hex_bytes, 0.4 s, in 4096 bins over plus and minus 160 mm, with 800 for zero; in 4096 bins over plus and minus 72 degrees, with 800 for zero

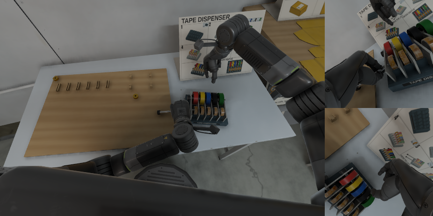R 209 486 436, 15 90 -42, -18 44 88, 29, tips 15 17 124, 15 78 126, 6 44 74, -10 40 66, -21 39 59. L 90 580 318, 6 92 39, 7 38 -92, 0, tips 16 -44 123, 23 -52 126, 5 -50 123, -10 -43 56, -22 -42 51. Base. Head 7 58. Camera 621, 0 87 50, 100 1 0

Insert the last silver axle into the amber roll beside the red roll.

800800800800800800B288008008008008008008008008008008008008008008007DC81984E800800800FFF7FC7F4802800800800800800800800800800800800800800800800800800
